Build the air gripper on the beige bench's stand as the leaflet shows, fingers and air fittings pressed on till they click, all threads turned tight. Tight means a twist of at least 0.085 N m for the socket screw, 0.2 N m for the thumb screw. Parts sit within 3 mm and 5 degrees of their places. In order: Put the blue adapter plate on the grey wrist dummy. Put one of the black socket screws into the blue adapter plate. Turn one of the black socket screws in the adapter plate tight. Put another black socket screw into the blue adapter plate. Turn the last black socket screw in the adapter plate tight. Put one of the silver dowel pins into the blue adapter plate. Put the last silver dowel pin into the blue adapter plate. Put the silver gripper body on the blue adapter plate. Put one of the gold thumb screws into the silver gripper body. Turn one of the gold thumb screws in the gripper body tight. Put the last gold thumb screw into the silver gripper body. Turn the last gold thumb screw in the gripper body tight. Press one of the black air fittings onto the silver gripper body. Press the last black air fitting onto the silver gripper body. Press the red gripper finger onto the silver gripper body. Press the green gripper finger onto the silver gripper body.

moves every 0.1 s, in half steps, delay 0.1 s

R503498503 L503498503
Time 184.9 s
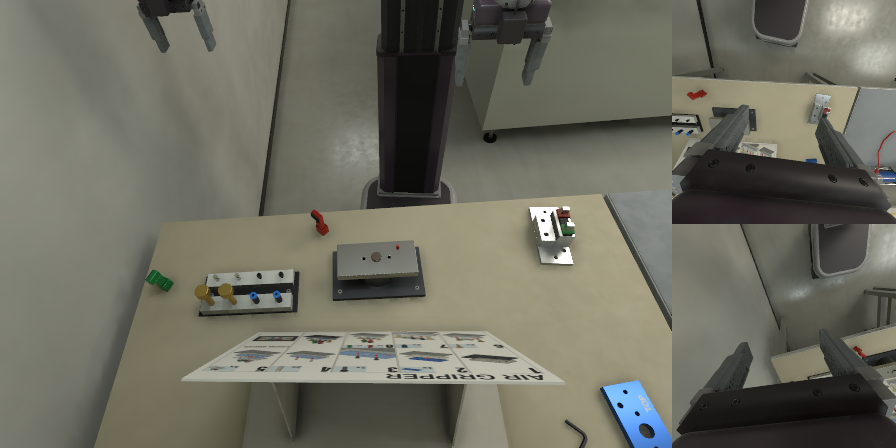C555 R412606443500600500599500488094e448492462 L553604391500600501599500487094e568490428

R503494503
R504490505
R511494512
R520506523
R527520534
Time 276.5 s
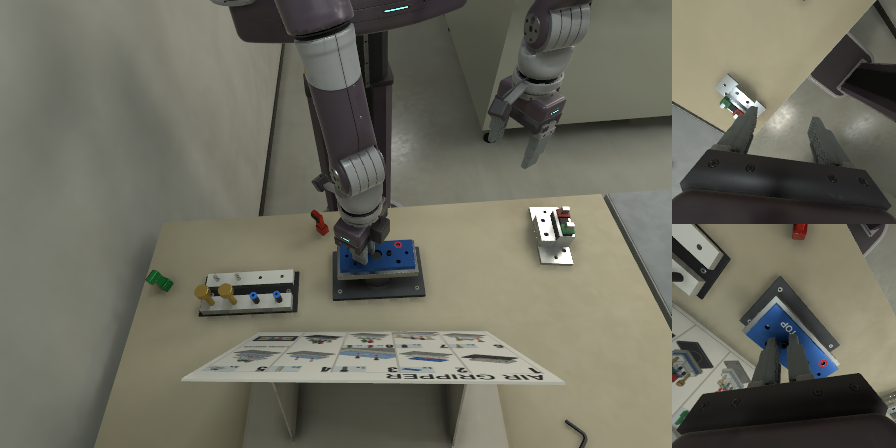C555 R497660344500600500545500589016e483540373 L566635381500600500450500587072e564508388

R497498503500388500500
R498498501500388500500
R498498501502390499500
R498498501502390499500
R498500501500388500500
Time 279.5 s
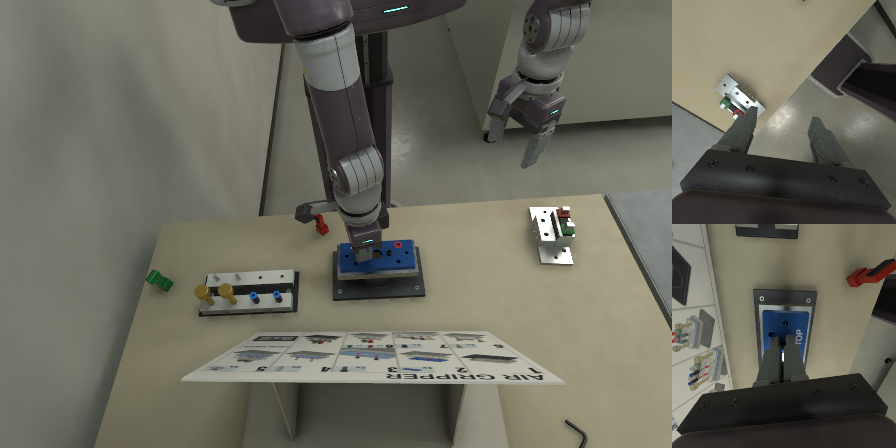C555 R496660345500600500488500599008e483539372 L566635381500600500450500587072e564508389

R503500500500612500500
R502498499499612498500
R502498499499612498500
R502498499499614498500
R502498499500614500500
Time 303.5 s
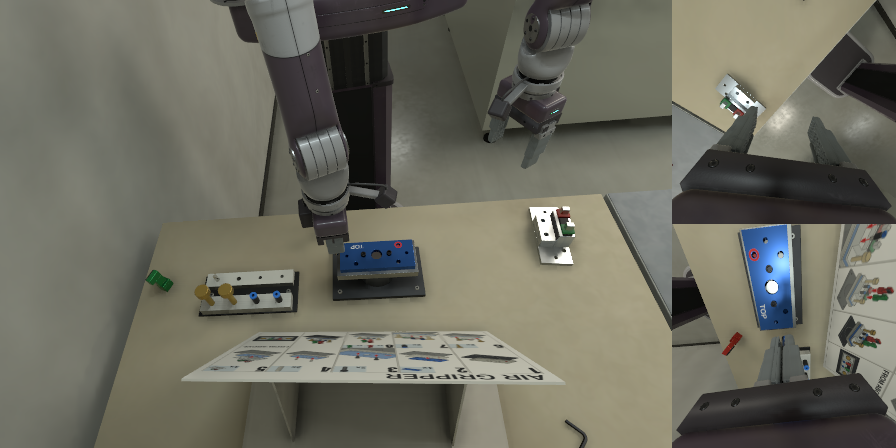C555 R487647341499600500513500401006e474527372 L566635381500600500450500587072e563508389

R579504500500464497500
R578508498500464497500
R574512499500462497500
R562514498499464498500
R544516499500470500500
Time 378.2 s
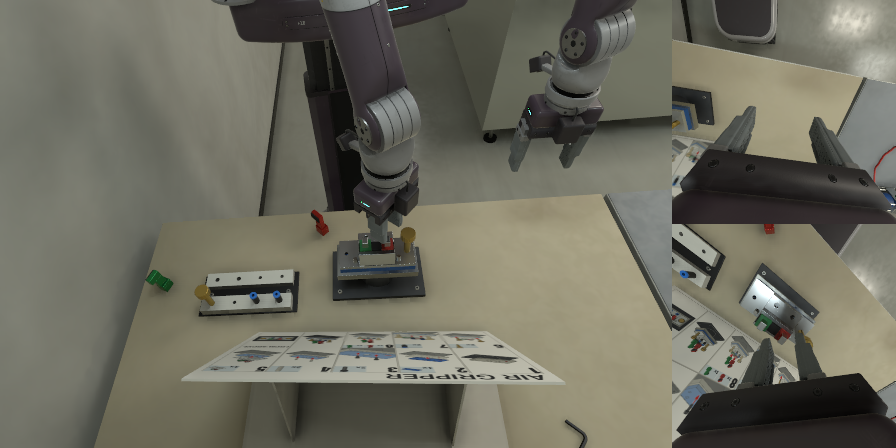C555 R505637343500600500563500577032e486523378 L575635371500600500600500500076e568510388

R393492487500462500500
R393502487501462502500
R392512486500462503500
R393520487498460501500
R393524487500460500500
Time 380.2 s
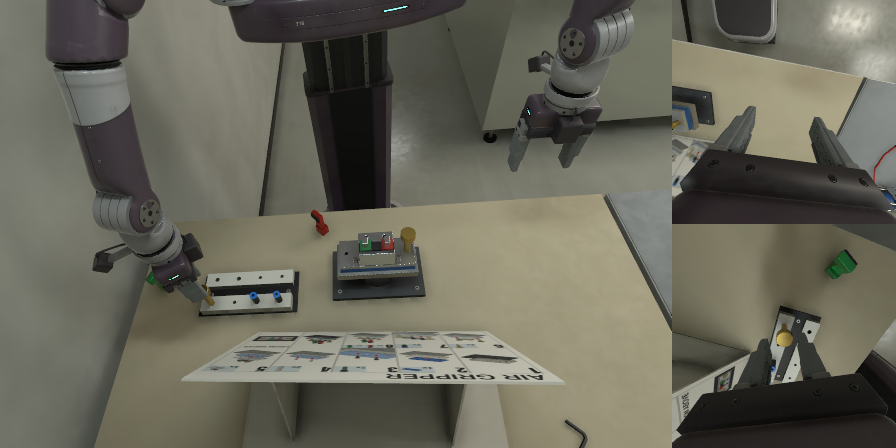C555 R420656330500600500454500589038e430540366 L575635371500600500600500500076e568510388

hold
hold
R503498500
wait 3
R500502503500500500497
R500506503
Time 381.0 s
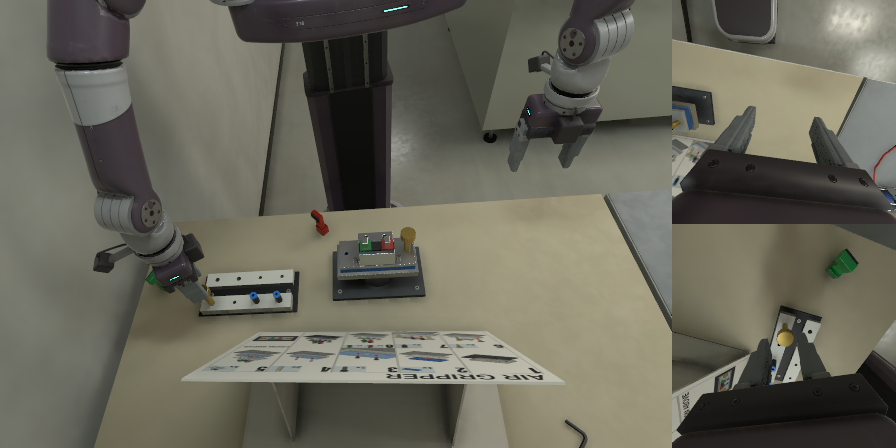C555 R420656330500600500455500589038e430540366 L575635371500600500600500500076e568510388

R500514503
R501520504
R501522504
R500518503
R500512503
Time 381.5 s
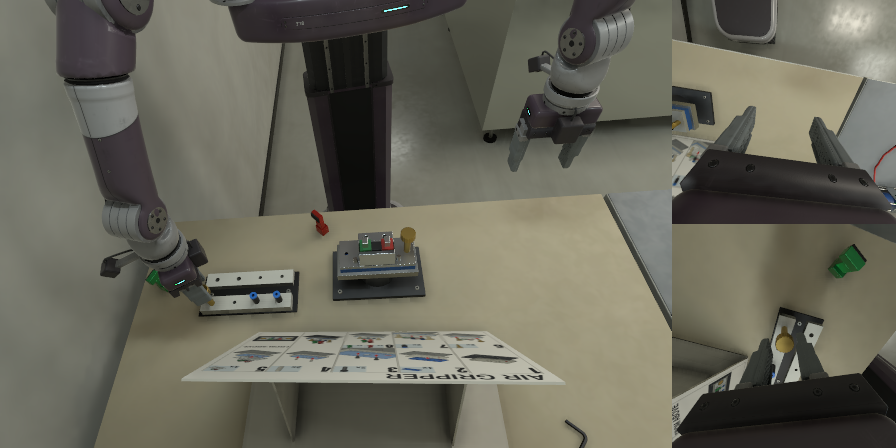C555 R421661330500600500454500589035e430543366 L575635371500600500600500500076e568510388

R500506503
hold
R501500502
R501498502500500500465
hold
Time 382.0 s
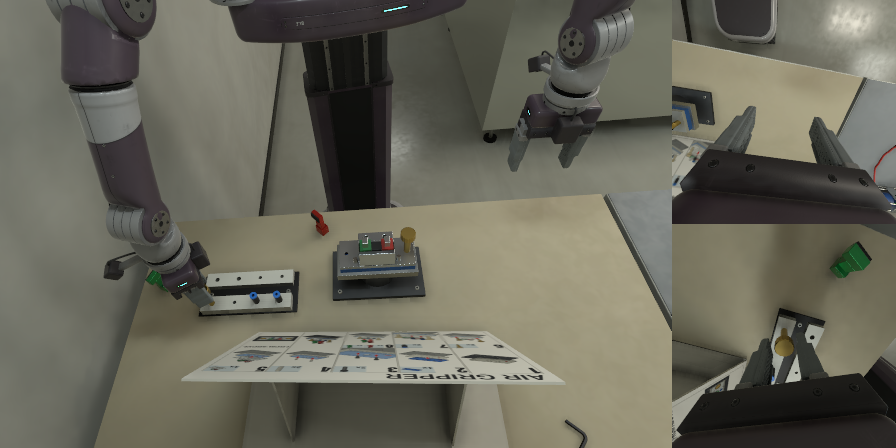C555 R421662330500600500455500589035e430545366 L575635371500600500600500500076e568510388

hold
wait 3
R500490503
R500478503
R504460502500498500500
R511446504500494500500
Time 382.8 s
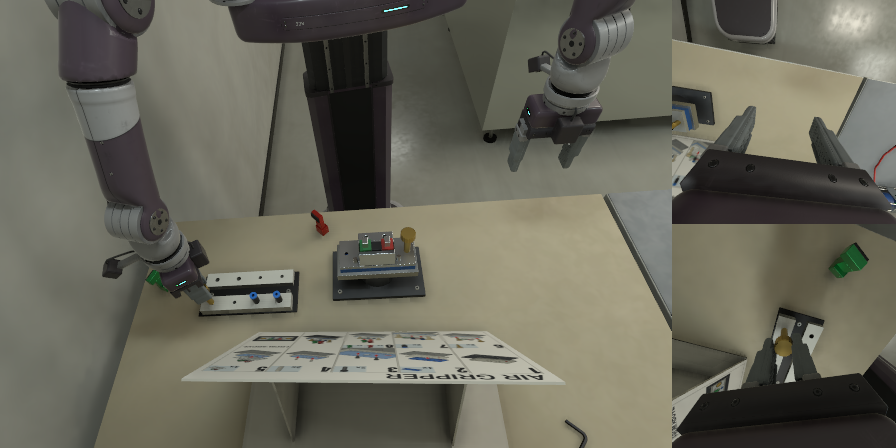C555 R420660330500600500455500589025e430544366 L575635371500600500600500500076e568510388

R528442508500484500500
R542444511500476500500
R557448514502470499500
R566454514502464499500
R571460515502462499500
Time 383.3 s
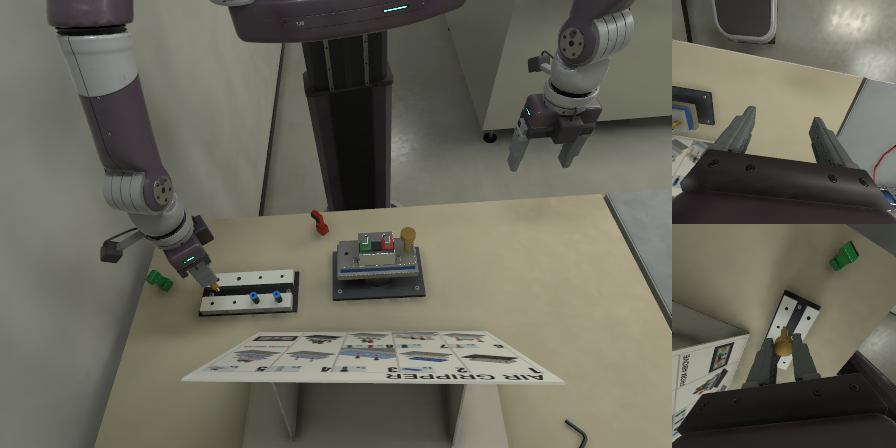C555 R429647332500600500441500581025e436530368 L575635371500600500600500500076e568510388

R574462518500462500500
R574464518500462500500
R574466518502462499500
R575468519502462499500
R577468518500460497500
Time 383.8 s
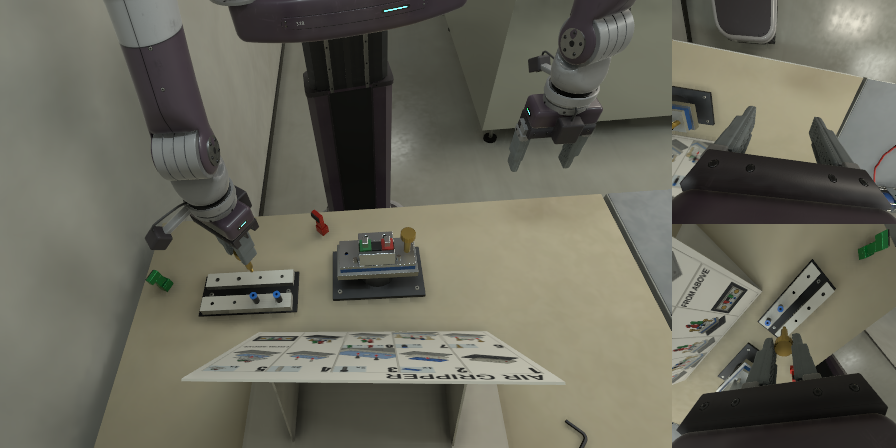C555 R448637336499600500417499556025e448519371 L575635371500600500600500500076e568510388

R577468518500460497500
R574468518502462499500
R574468518502462499500
R575468516500462500500
R577468518500462500500
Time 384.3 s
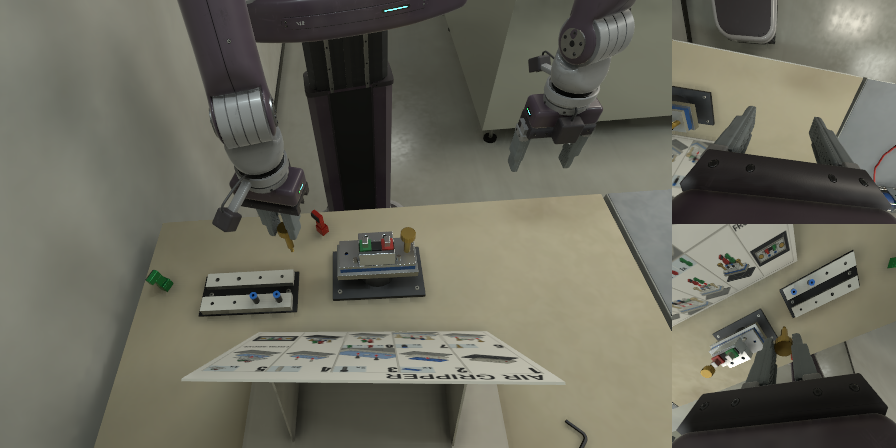C555 R468629340500600500403500523025e461512376 L575635371500600500600500500076e568510388

R574468518502462499500
R566476514500466497500
R554490514500472497500
R538512510502480499500
R521530506500490500500
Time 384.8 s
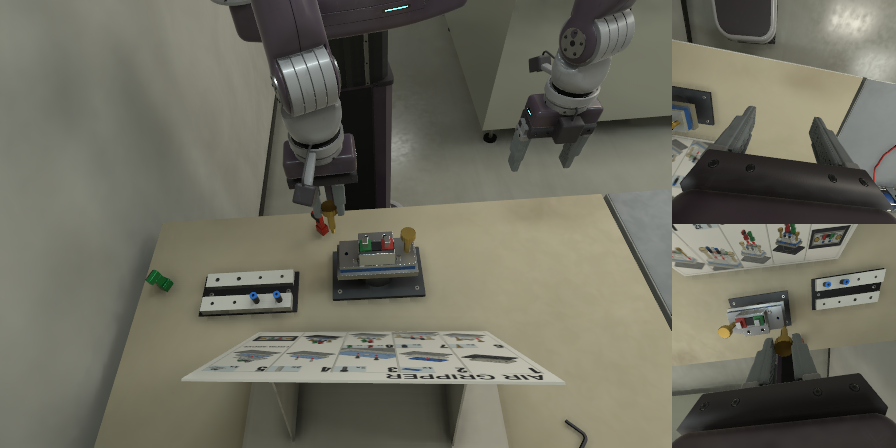C555 R486623344500600500400500492025e472508381 L575635371500600500600500500076e568510388

R507542502499496498500
R500548503
R497546503
R497542503
R498530501
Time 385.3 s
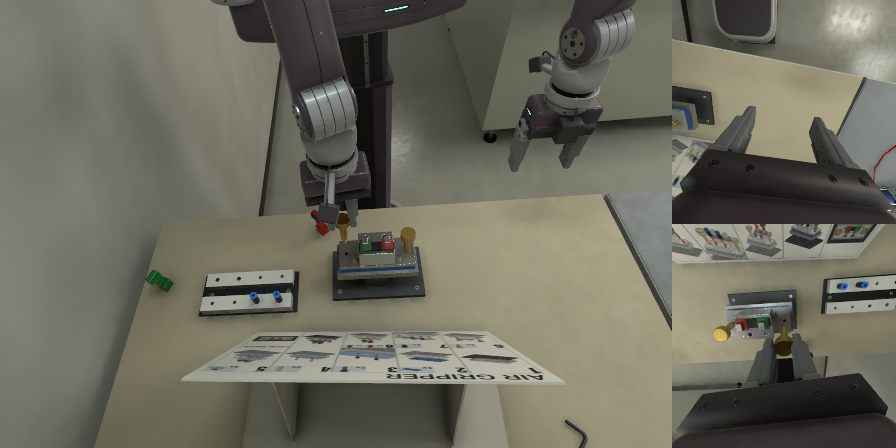C555 R489634345500600500401500487025e475517377 L575635371500600500600500500076e568510388

R498518504
hold
R498500501
R498498501
hold
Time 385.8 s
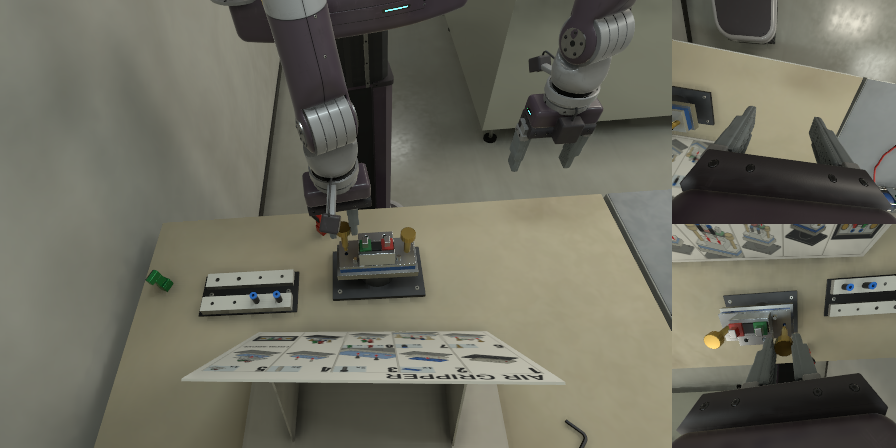C555 R489639345500600500401500487025e476520376 L575635371500600500600500500076e568510388

hold
hold
hold
R497498503
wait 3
R498502501
R498508501
R498512501
R498512501
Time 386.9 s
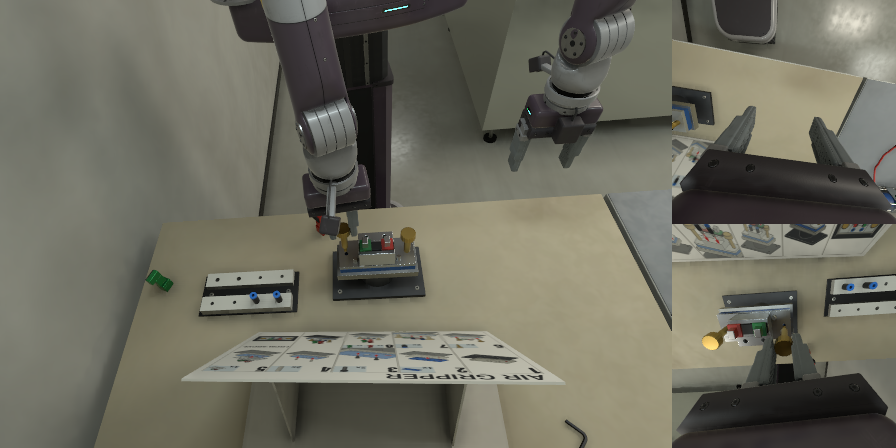C555 R489640345500600500401500487025e476521375 L575635371500600500600500500076e568510388

R497510503
R497506503
R498502501
hold
hold
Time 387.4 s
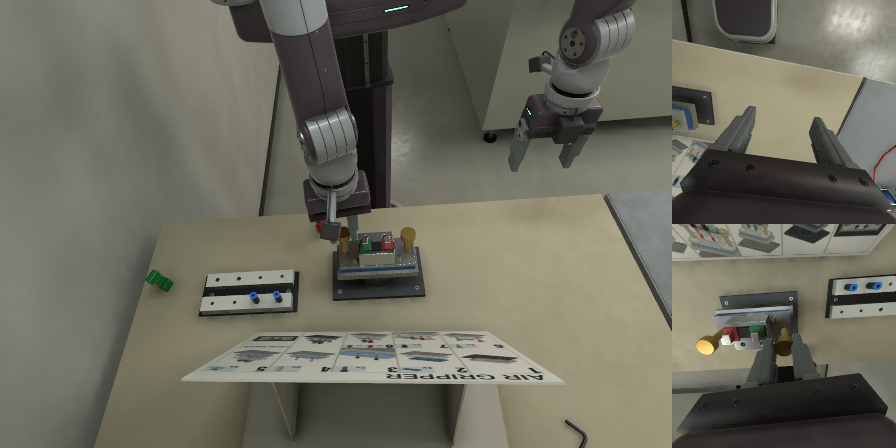C555 R489643345500600500401500487025e476524374 L575635371500600500600500500076e568510388

R498498501
R498500501
R498504501
R498506501
R500508503
R498506504
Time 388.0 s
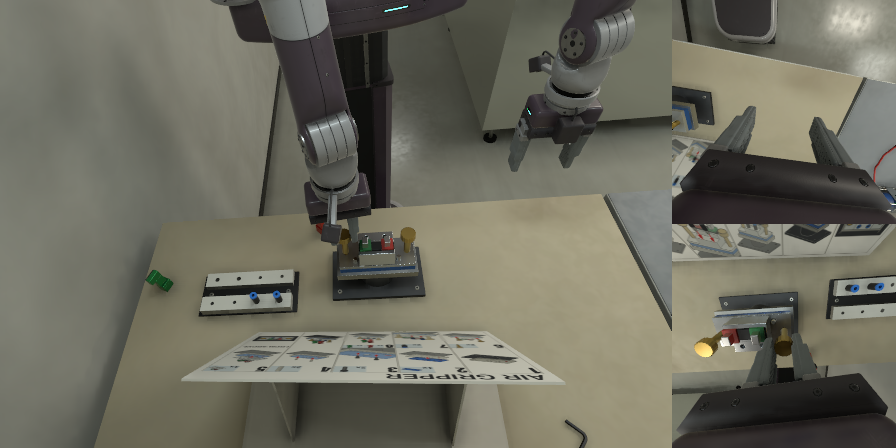C555 R489644345500600500401500487025e476525374 L575635371500600500600500500076e568510388

R497502503
hold
R498498501
hold
R498498501500504500500
R498498501500524500500
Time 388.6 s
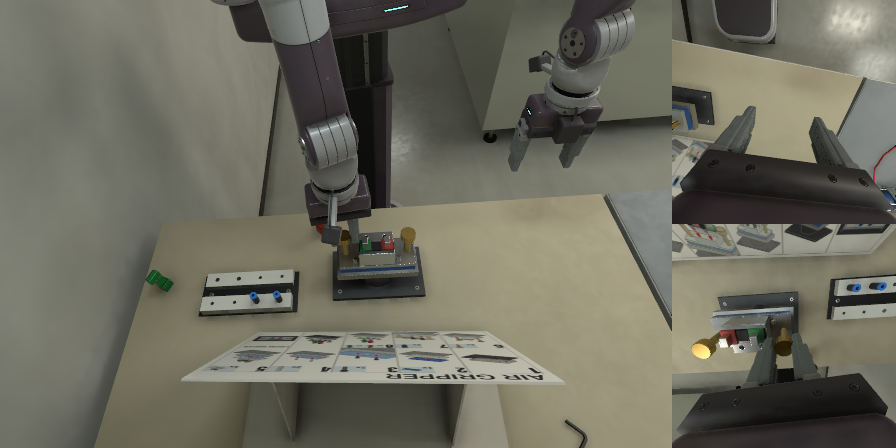C555 R489645345500600500401500487025e476526374 L575635371500600500600500500076e568510388

R498498501500550500500
R498498501500580500500
R498498501500600500500
R498498501501608502500
R498498501501610502500
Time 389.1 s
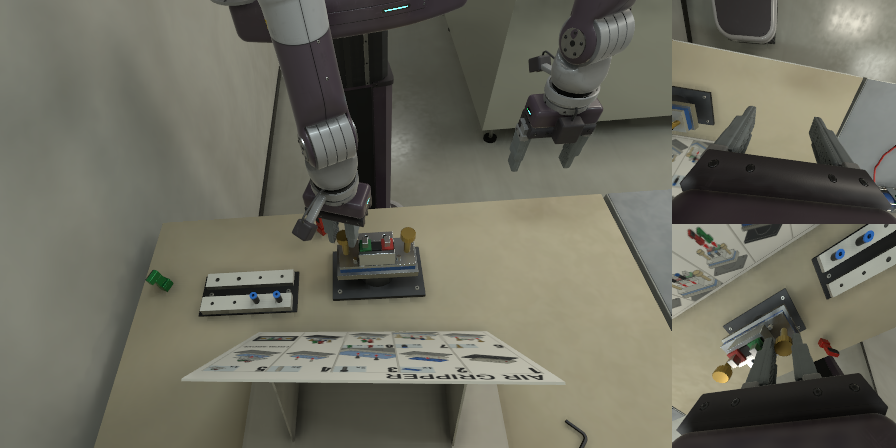C555 R489645345500600500409500541025e476526374 L575635371500600500600500500076e568510388

R498498501501612502500
R498498501501612502500
R498498501501612502500
R498498501501612502500
R498498501500612500500
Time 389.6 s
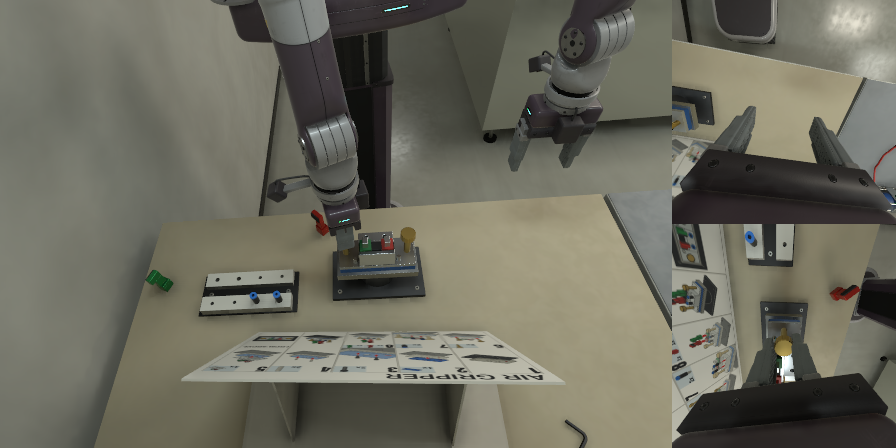C555 R489645345500600500488500599025e476526374 L575635371500600500600500500076e568510388

R498498501500612500500
R498498501500612500500
R498498501500612500500
R498498501500612500500
R498498501500610500500
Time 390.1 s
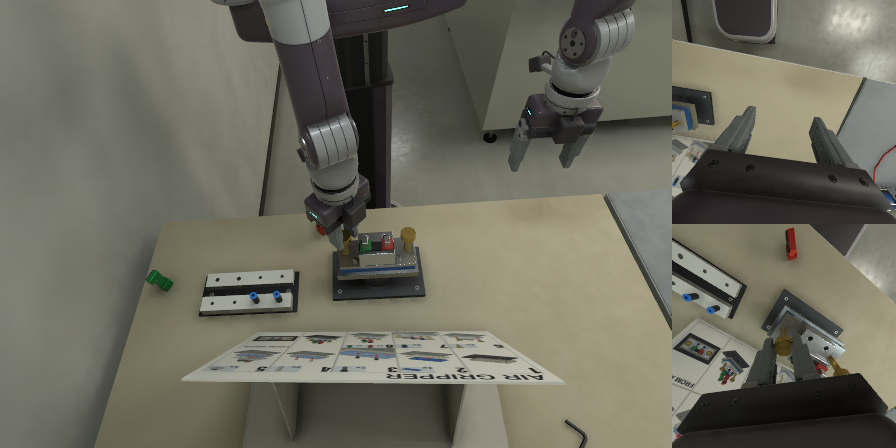C555 R489645345500600500579500561025e476526374 L575635371500600500600500500076e568510388

R498498501500610500500
R498498501500612500500
R498498501500612500500
R497498500500612500500
R497498500500612500500
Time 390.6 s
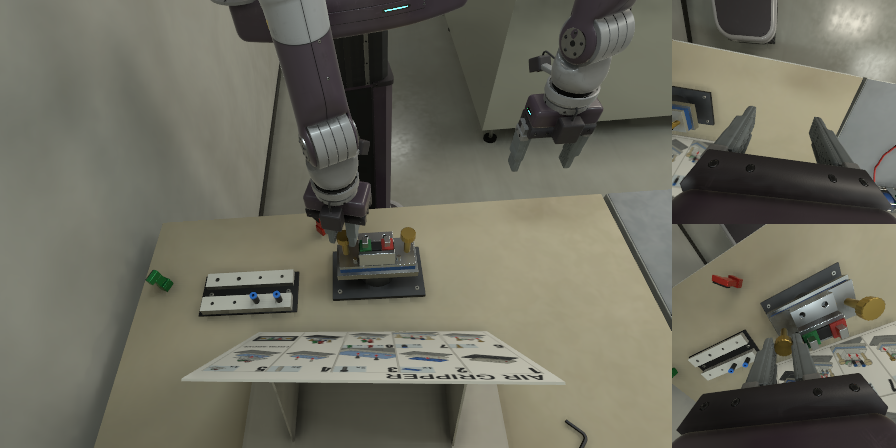C555 R489645345500600500593500464025e476526374 L575635371500600500600500500076e568510388

R497498500500612500500
R497498500500612500500
R497498500500610500500
R497498500500610500500
R497498500500612500500
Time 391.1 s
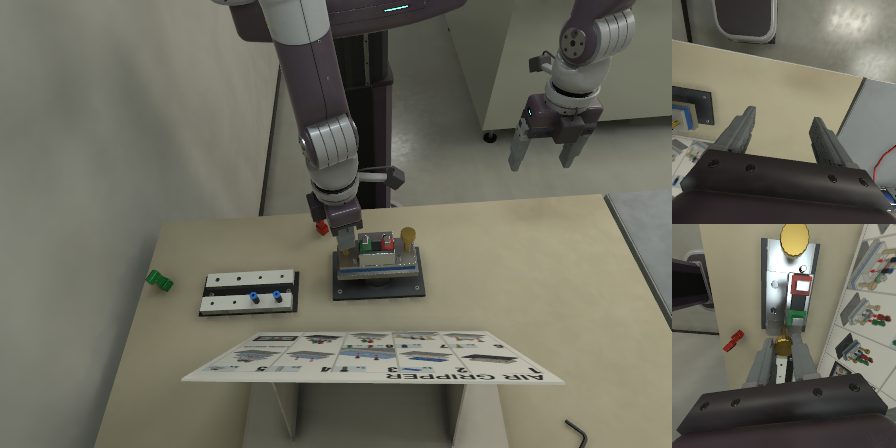C555 R489645345500600500517500402025e476526374 L575635371500600500600500500076e568510388

R498498501500612500500
R498498501501608502500
R498498501500590500500
R498498501500568500510
R498498501500538500507
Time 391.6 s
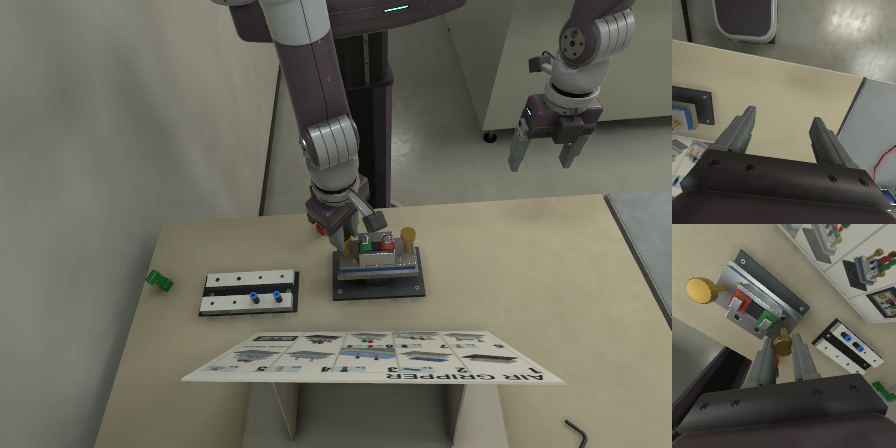C555 R489645345500600500429500430025e476526374 L575635371500600500600500500076e568510388

hold
R497500503
hold
hold
hold
R498498501500474500500
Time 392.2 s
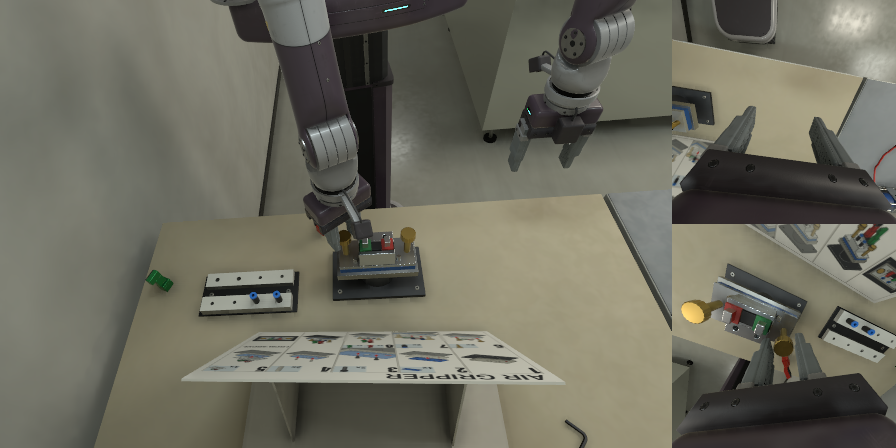C555 R489645345500600500418500443032e476526374 L575635371500600500600500500076e568510388

R498498501500444500500
R498498501500416500500
R498498504500398500500
R498498504500390500500
R498498501502388499500
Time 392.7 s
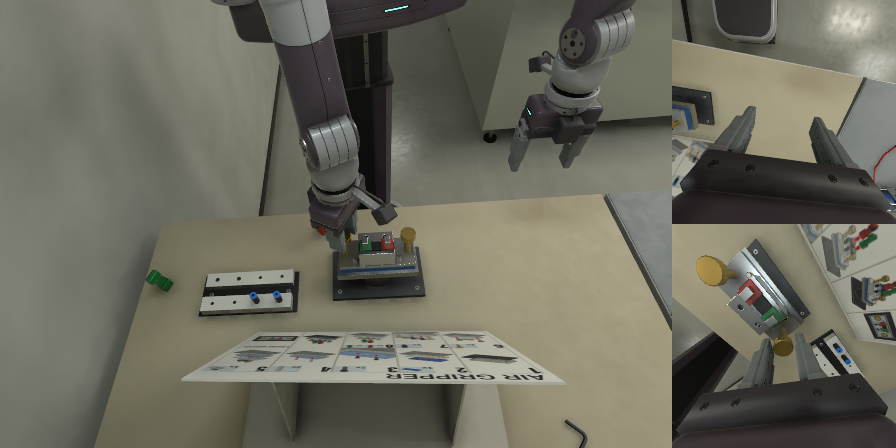C555 R489645345500600500461500408032e476526374 L575635371500600500600500500076e568510388

R498498501502388499500
R498498501499390498500
R498498501499390498500
R498498501500388500500
R497498503502388499500
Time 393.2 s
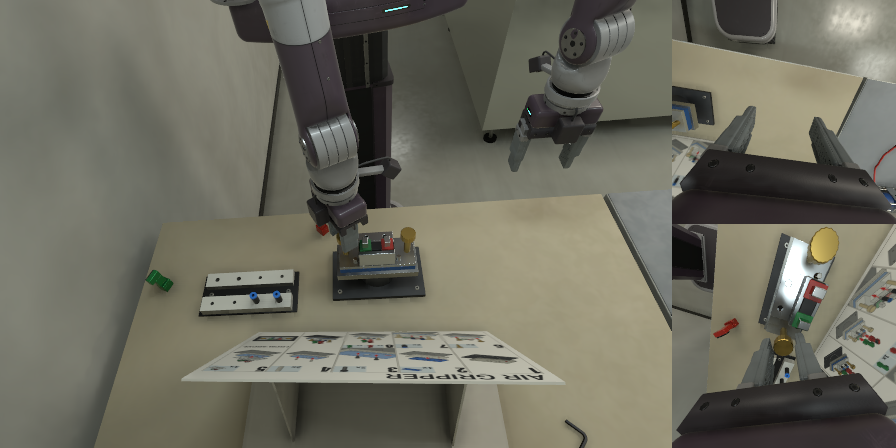C555 R489645345500600500559500419032e476526374 L575635371500600500600500500076e568510388

R498498504502390499500
R498498501500388500500
R498498501500388500500
R498498501500388500500
R498498501500390500500
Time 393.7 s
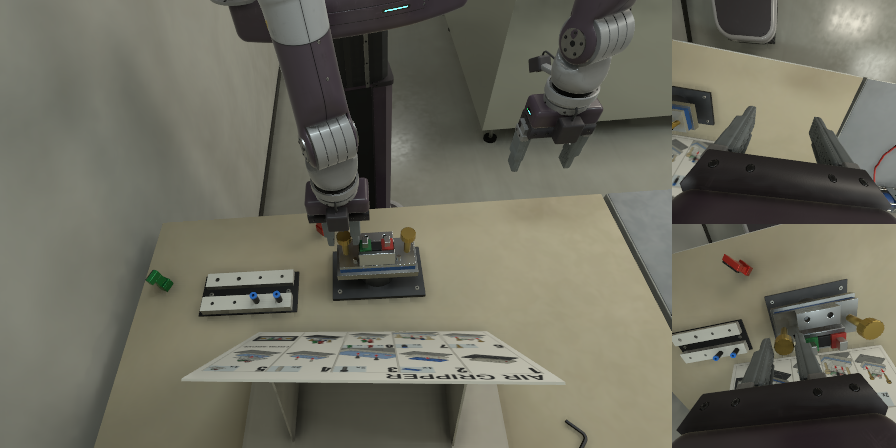C555 R489645345500600500600500509032e476526374 L575635371500600500600500500076e568510388

R498498501500390500500
R500498503500388500500
R498498504500388500500
R497498503500388500500
R498498501500388500500
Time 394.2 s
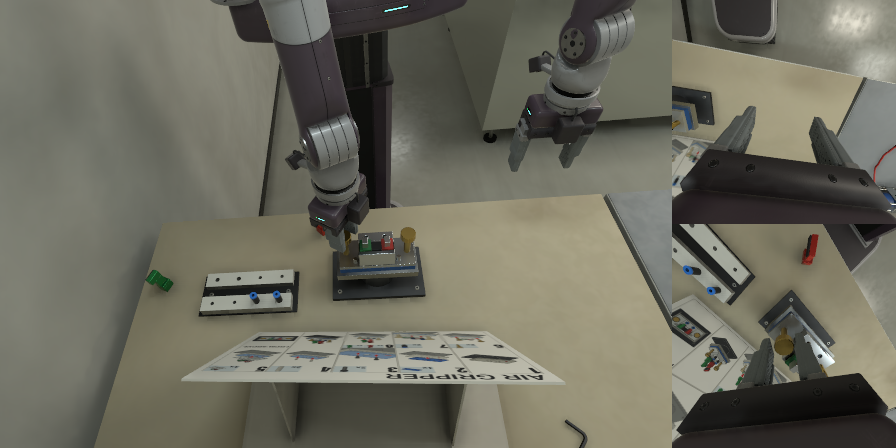C555 R489645345500600500543500590032e476526374 L575635371500600500600500500076e568510388

R498498501499388498500
R498498501500390497500
R498498501500390500500
R498498501500388500500
R497498503500388500500
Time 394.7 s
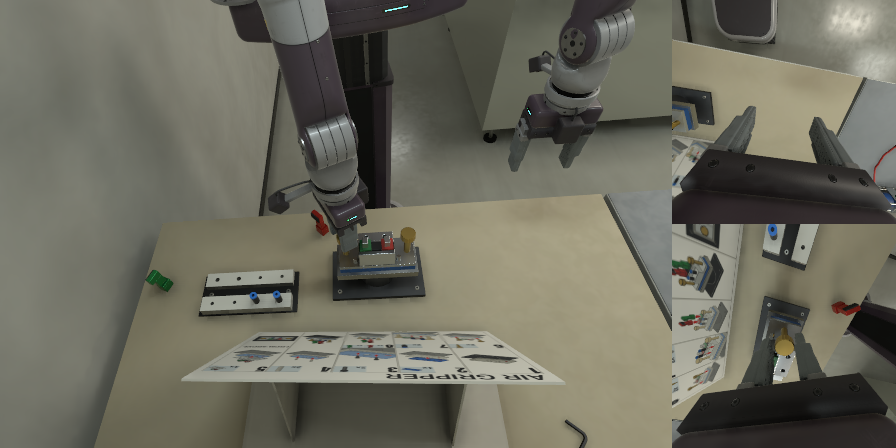C555 R489645345500600500446500584032e476526374 L575635371500600500600500500076e568510388

R497498503500388500500
R498498501500392500500
R498498501499408498500
R500498503499430498500
R500498503500460500500
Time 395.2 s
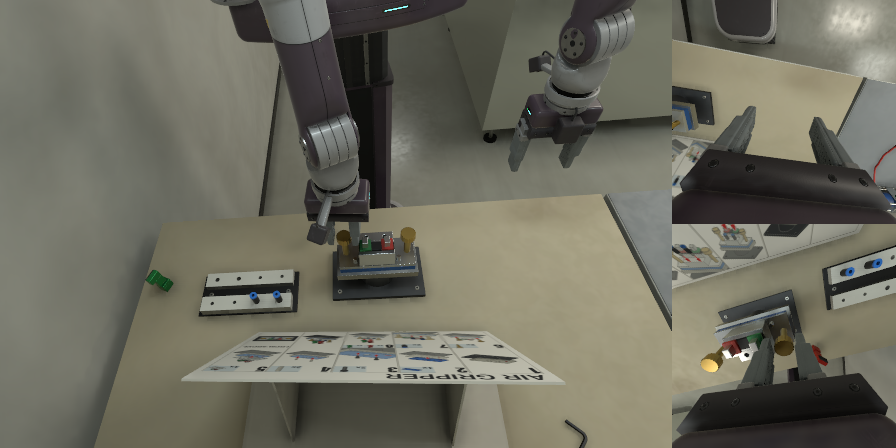C555 R489645345500600500400500502032e476526374 L575635371500600500600500500076e568510388

hold
hold
R497500503500502500468
hold
hold
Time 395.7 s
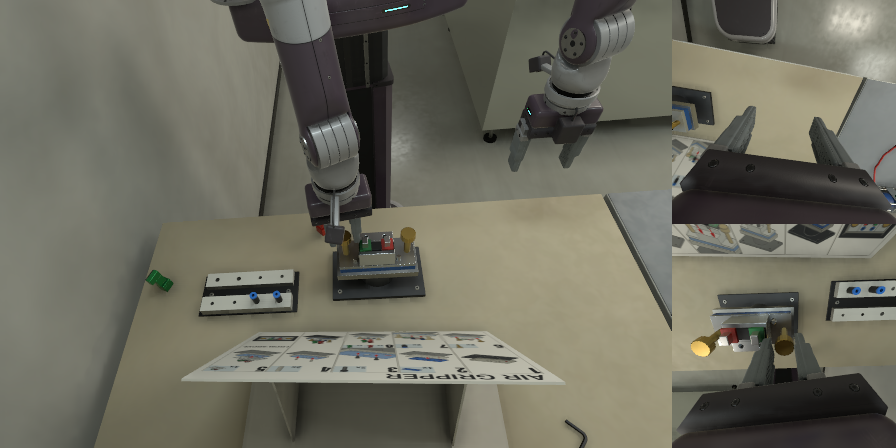C555 R489645345500600500401500484025e476526374 L575635371500600500600500500076e568510388

hold
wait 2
R498498501500524500500
R498498501500554500500
R498498501500582500500
R498500501500600500500
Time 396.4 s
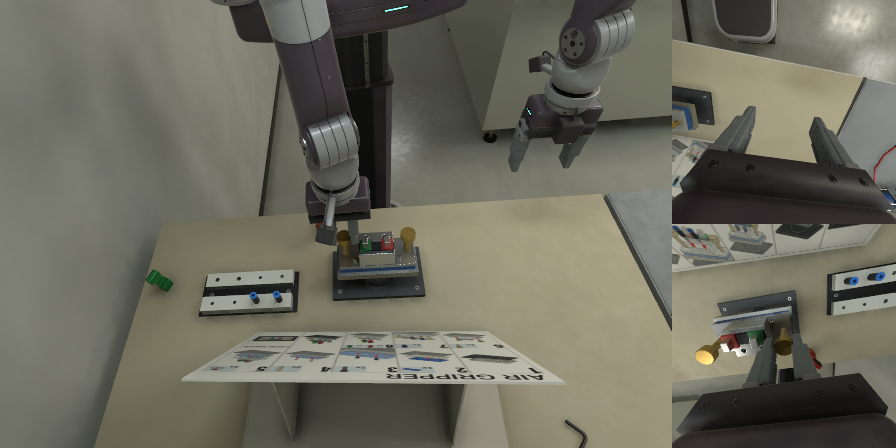C555 R489645345500600500400500503025e476526374 L575635371500600500600500500076e568510388

R498500501500610500500
R498500501500612500500
R498500501500610500500 L498498501
R498500501498610501500
R498500501498612501500
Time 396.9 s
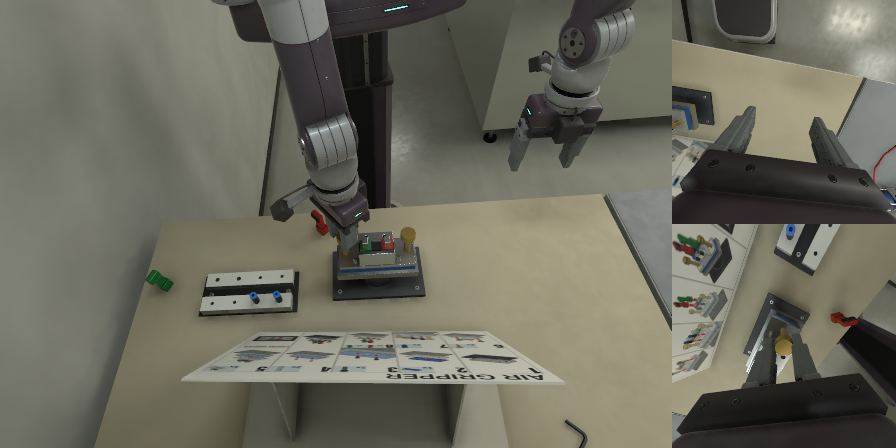C555 R489645345500600500447500585025e476526374 L575635371500600500600500500076e568510388

R498500501500612500500
R498500501500612500500
R498500501500612500500
R498500501500612500500
R498500501500612500500
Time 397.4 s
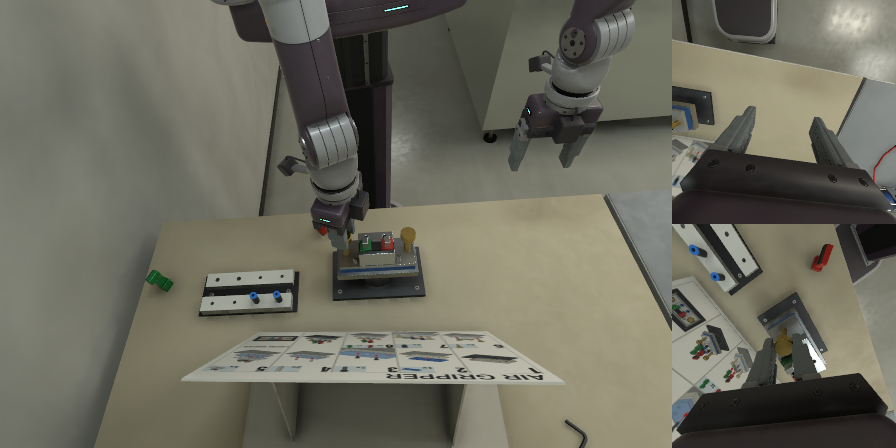C555 R489645345500600500545500589025e476526374 L575635371500600500600500500076e568510388

R498500501500612500500
R498500501500612500500
R497500500500610500500
R497500500500610500500
R497500500500612500500
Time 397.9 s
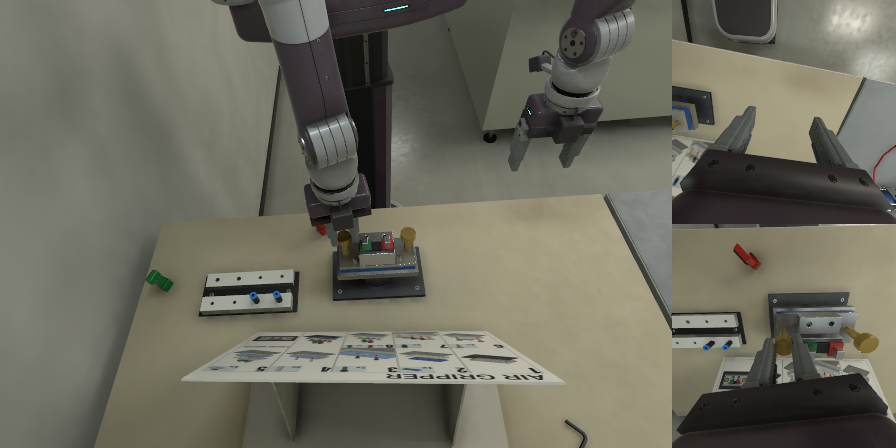C555 R489645345500600500600500507025e476526374 L575635371500600500600500500076e568510388

R497500500501612502500
R497500500501612502500
R497500500498612501500
R497500500498612501500
R497500500500612503500
